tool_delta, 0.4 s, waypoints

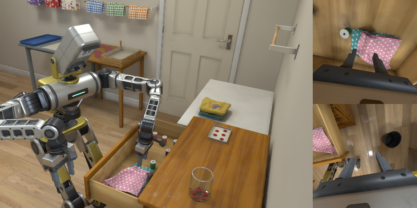R -300 703 728, 9 100 -4, -41 0 -91, 62. L -27 855 1025, -9 99 5, -41 0 -91, 48. Base. Camera 1644, 2 46 89, 100 -5 0

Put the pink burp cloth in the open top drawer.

R500500500 L527490521499500501496 B500500500
